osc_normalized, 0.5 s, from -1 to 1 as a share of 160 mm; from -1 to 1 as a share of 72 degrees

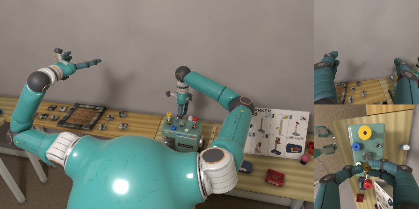R 536 -65 233, 0 -1 -100, 100 -6 0, 9, tips 0 -15 129, 12 12 131, -12 11 131. L 416 342 567, 98 -17 -7, -17 -99 -2, 126, tips 0 75 145, 12 -74 147, -12 -74 147. Base. Camera -401 -199 985, 78 22 -59, 24 -97 -4

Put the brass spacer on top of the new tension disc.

[-0.001, 0.000, -0.118, 0.000, 0.000, 0.000, 1.00, 0.000, 0.000, 0.000, 0.000, 0.000, 0.000, 0.000, 0.000, 0.000, 0.000, 0.000, 0.000, 0.000, 0.000, 0.000, -1.00, 0.000, 0.000, 0.000, 0.000, 0.000, 0.000, 0.000, 0.000, 0.000, 0.000, 0.000, 0.000]
